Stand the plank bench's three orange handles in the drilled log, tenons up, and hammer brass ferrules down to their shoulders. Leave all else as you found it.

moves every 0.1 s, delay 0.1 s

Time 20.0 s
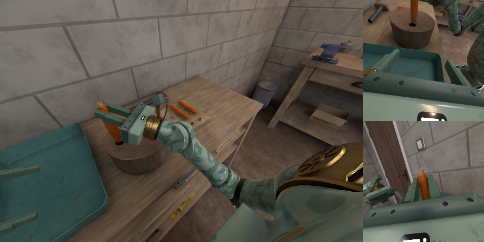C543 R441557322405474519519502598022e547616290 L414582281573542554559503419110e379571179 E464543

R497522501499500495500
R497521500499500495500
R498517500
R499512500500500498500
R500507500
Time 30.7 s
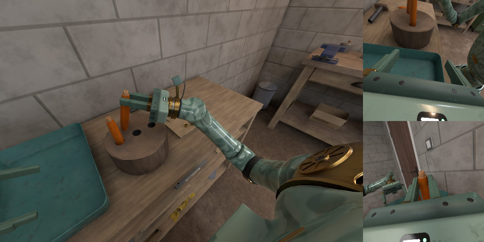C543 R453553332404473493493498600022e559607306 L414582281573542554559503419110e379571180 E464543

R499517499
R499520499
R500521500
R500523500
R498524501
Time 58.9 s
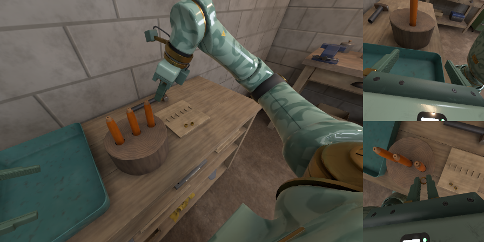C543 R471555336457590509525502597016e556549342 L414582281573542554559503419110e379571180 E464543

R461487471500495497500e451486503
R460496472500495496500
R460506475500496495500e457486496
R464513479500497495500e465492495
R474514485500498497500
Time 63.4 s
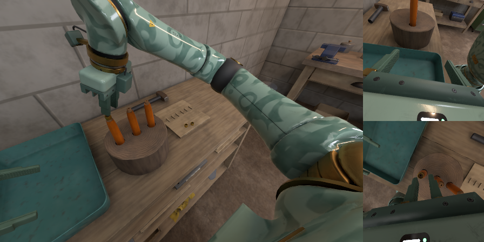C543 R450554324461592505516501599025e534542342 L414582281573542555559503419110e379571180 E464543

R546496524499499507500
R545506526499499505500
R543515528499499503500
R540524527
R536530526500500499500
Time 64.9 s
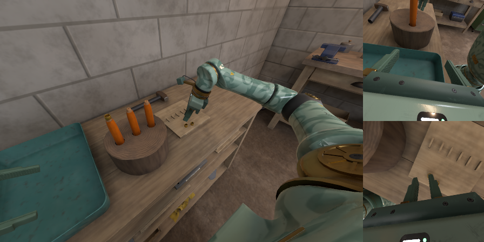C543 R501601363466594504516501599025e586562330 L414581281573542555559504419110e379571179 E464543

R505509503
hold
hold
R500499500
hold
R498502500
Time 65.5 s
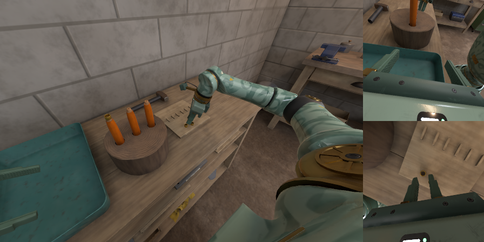C543 R503605364467594505517501599025e586563330 L414581281573542554559503419110e379571179 E464543

R495505500501500500500
R493510500
R493513501501500501500
R495514500
R497511500
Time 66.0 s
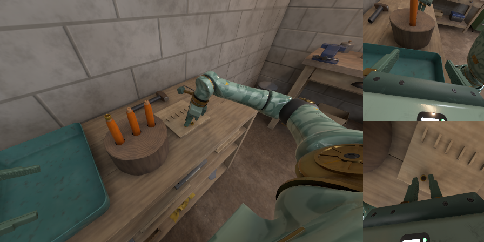C543 R500611365467594506517500599025e584566330 L414581281573542554559503419110e379571179 E464543

R499508500
R500504500
R500502499
hold
hold
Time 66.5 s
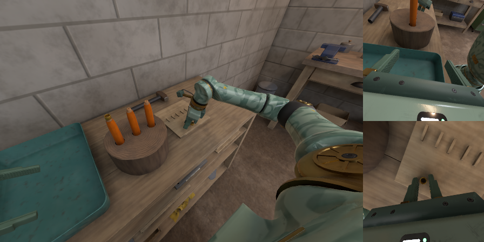C543 R500613365467594506517500599025e584567330 L414581281573542554559503419110e379571180 E464543

R501499500500499500475
hold
hold
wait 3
R500496499
R499490499
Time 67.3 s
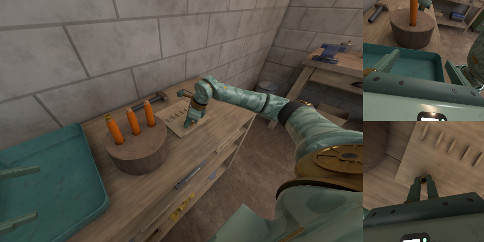C543 R500613365467594505516500599016e584566330 L414581281573542554559503419110e379571179 E464543

R497480496501500500500
R494472492
R489464486501500501500
R485459482502500502500
R484457480
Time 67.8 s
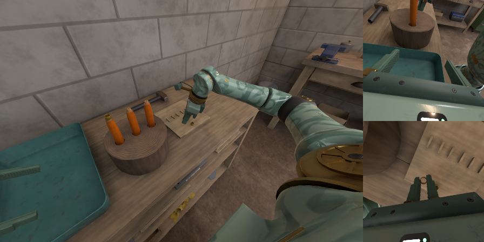C543 R496599360466594507516498599016e582562332 L414581281573542554559503419110e379571179 E464543

R483457479501499501500
R482457479502499501500
R481457480
R480459479501500501500
R479460479
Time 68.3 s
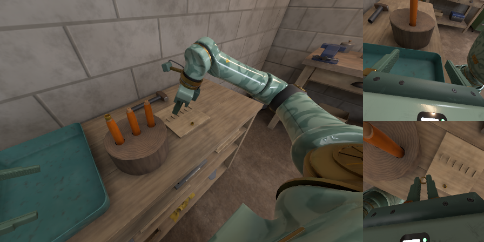C543 R487576349464593510516495599016e571554338 L414581281573542554559503419110e379571180 E464543

R478461478
R475463478
R470468477
R467477478499500500500
R465489480497501499500e458493502
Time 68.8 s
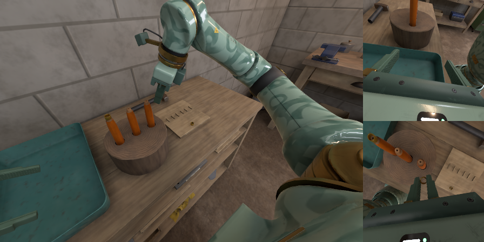C543 R473557337464593510516495599016e552543343 L414581281573542554559503419110e379571180 E464543

R466500483496501499500
R475507489497501499500
R485507494
R493504497
R498501499500500500500
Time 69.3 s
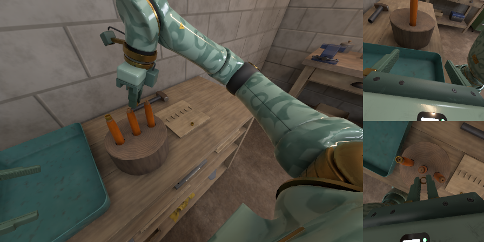C543 R460558331466594506517499599016e539544343 L414582281573542554559503419110e379571180 E464543

hold
hold
R499500500
R496501500
R492502501
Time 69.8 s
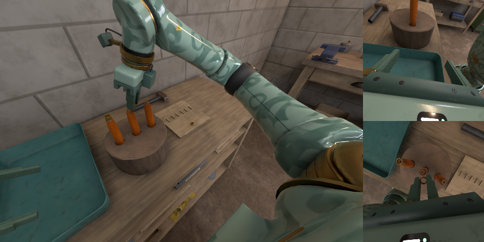C543 R458558331466594506517499599016e538544342 L414582281573542554559503419110e379571180 E464543

R490503501
R492502501
R494501501
R497502501
R500503500
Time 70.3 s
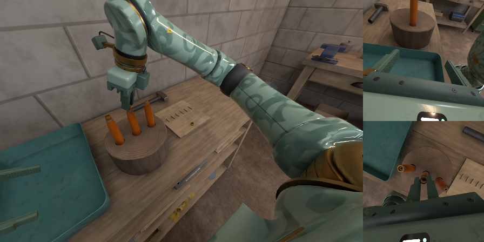C543 R454560331466594506517500599016e535545342 L414582281573542555559503419110e379571180 E464543

R501505499
R501506499
R500506500
R500505500
hold
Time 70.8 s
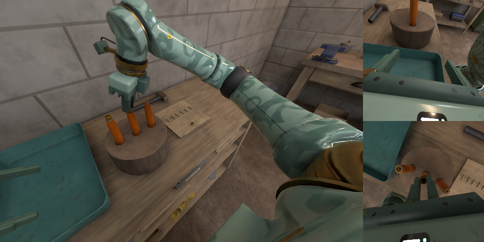C543 R454562331466594507517499599016e535546342 L414582281573542555559504419110e379571180 E464543

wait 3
R501502500
R501501499
R501500499500500499510
R500499499
R501497499500500500500
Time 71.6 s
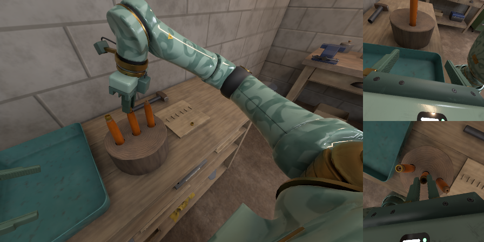C543 R455562331467594507517499599026e535546342 L414582281573542554559503419110e379571180 E464543

R503491500
R506485501499501501500
R516482504499502503500
R527482507499502504500
R537490512498504505500e536509502
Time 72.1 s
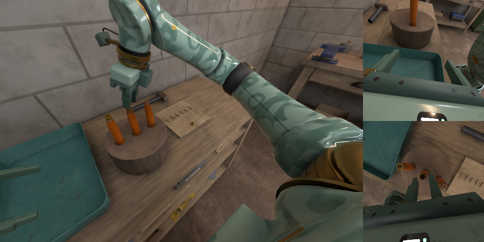C543 R460556332464593506519501598026e542543343 L414582281573542555559503419110e379571180 E464543

R541502516498506505500
R540515520498507503500
R537524521498507501500
R535531521499507500500
R532534521499507499500
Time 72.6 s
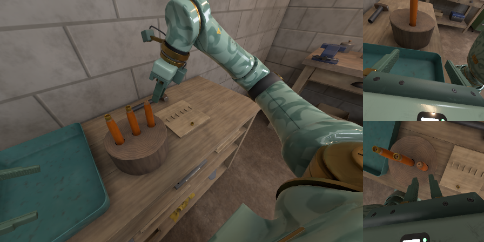C543 R480562343459591508530506595026e565553340 L414581281573542555559503419110e379571180 E464543

R530536521499507498500
R528538521500508498500
R528539521501508497500e528515485
R528539521501507497500
R527539520500507497500
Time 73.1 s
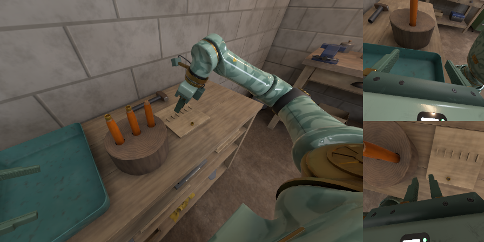C543 R495582355463592513543505590026e582561333 L414582281573542555559503419110e379571180 E464543

R527539520500507497500
R526537520501507496500
R523533517501506496500
R518525513501505497500
R512516508
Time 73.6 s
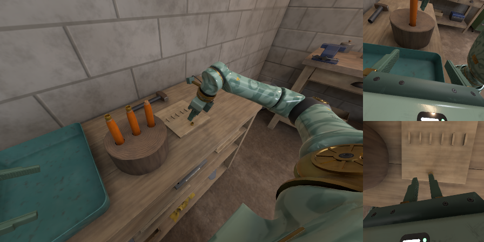C543 R508602365471594517554502584026e591563327 L414581281573542555559503419110e379571180 E464543

R506507503
R502501500500501500500
hold
hold
R499500500
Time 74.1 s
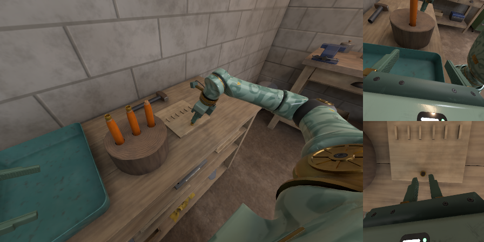C543 R511605367472594518555501583026e592563326 L414582281573542554559503419110e379571180 E464543

hold
R499501500
R498503501501500500500
R496508503
R494512504
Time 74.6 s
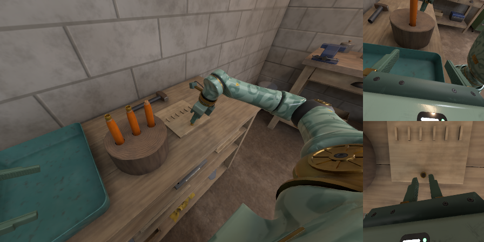C543 R509607367472594519555500583026e590564327 L414581281573542555559503419110e379571180 E464543

R495513503501500500500
R497512502
R499510500
R499507500
hold
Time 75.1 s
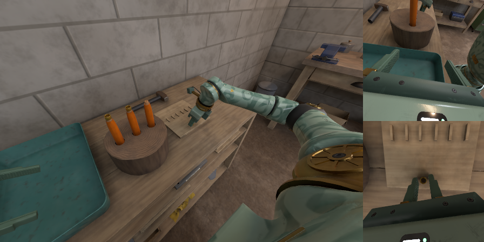C543 R507613368472594519555500583026e589567326 L414581281573542554559503419110e379571180 E464543

hold
R501500499500500500475
hold
hold
hold
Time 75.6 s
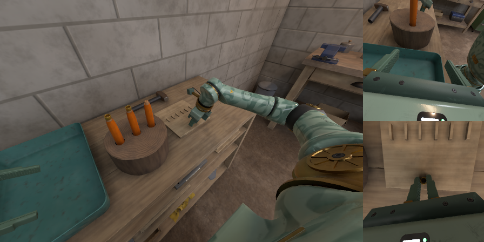C543 R508613368472594519555500583016e589568326 L414582281573542554559503419110e379571180 E464543

hold
R500499500
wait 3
R500496499
R499491499500499500500
R496481497500498500500
R492473493500497500500
R486466488499495501500
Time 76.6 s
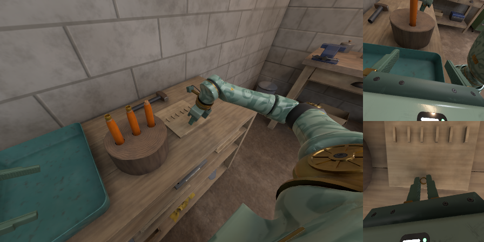C543 R506607368471594519554499584016e588565328 L414581281573542554559503419110e379571179 E464543

R481462484499493501500
R479459482499492501500
R478458480499491502500
R478460480499491502500
R478460479500491501500
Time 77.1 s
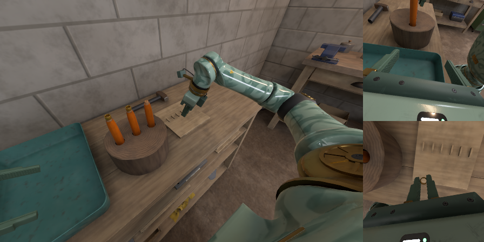C543 R496586358467593513541502591016e579560334 L414582281573542554559503419110e379571180 E464543

R478461479500491501500
R477460478500491501500
R475462477500491500500
R474466478500491500500
R471472482500492499500
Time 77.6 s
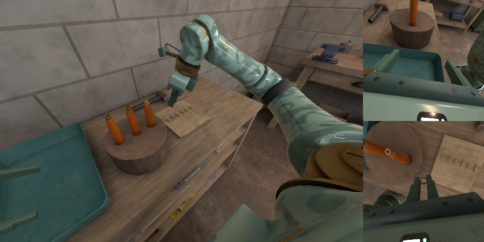C543 R483565346464593508526501597016e564551341 L414582281573542554559503419110e379571180 E464543

R470479486501493498500
R476488491
R484495496501498499500
R492499499
hold
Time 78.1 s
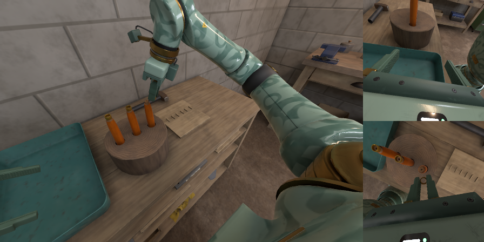C543 R471558341467594506517500599016e551545343 L414582281573542554559503419110e379571180 E464543

hold
R501499499
hold
R498500500
R496501501
R492502501
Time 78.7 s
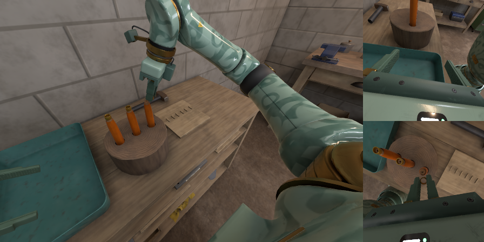C543 R470558341467594506517500599016e550545343 L414582281573542554559503419110e379571180 E464543

R489502501e489504500
R491502501
R494501501
R497502501
R499503500
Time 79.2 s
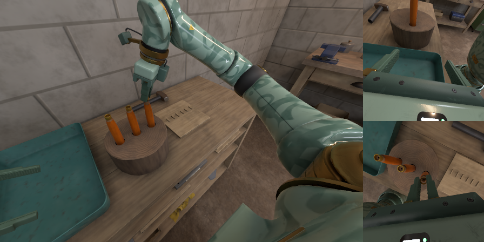C543 R466560342467594506517500599016e546546343 L414582281573542554559503419110e379571180 E464543

R500505499
R501506499
R501506500
R501505500
hold
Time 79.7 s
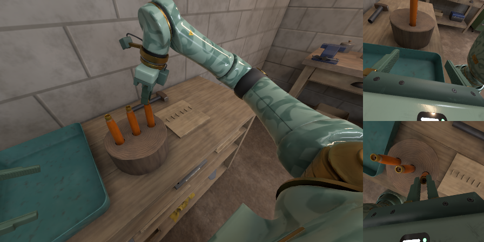C543 R466562342466594506517500599016e547548343 L414582281573542555559504419110e379571180 E464543

hold
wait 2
R500502500
R501501499
R501499499500499500510
R501498499500500500504
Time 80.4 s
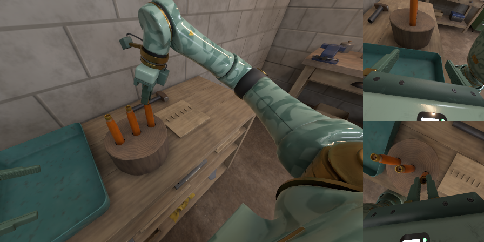C543 R466562342466594506516500599026e547548343 L414582281573542554559503419110e379571180 E464543

R501495500
R502487499500500500504
R503477499500500500526
R506467499
R509461498500500500531
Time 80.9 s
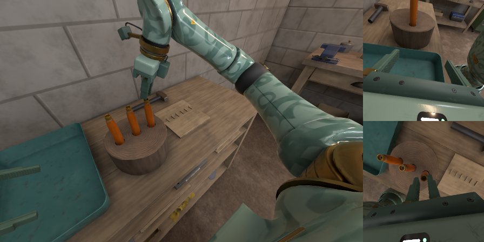C543 R467553341466594506517500599020e547541343 L414582281573542554559503419110e379571180 E464543

R508467498
R506478498
R503490500e503489499
R501496500
hold
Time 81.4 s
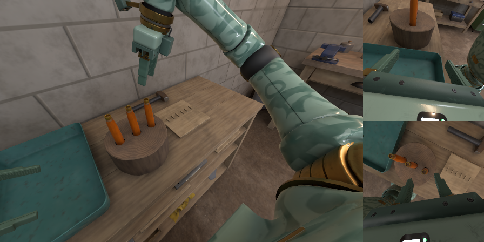C543 R470542341466594506517500599051e548533343 L414582281573542554559503419110e379571180 E464543

hold
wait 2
B499499502
B497495508
B494489517
B492482527
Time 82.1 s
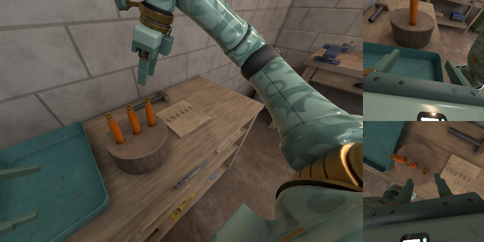C543 R470542341466594506517500599051e548533343 L414582281573542554559503419110e379571180 E464543

B489476536
B486472543
B484467551
B482462557
B480457564
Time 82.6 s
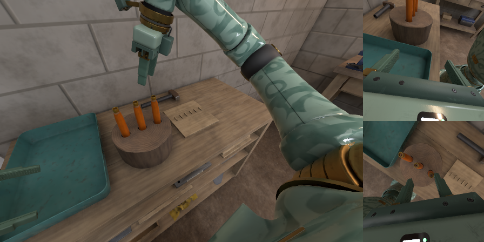C543 R470542341466594506517500599051e548533343 L414582281573542555559503419110e379571180 E464543

B479454569
B479452572
B478450576
B477448578
B476447579
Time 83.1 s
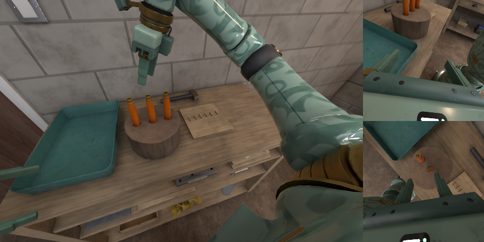C543 R470542341466594506517500599051e548533343 L414582281573542555559503419110e379571180 E464543

B476447580
B477448578
B478450574
B478452572
B479455569
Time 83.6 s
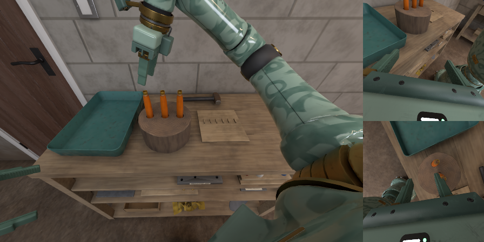C543 R470543341466594506517500599051e548533343 L414582281573542555559503419110e379571179 E464543

B481459563
R500500500 B483463556
B485467549
B487473541
B489478533
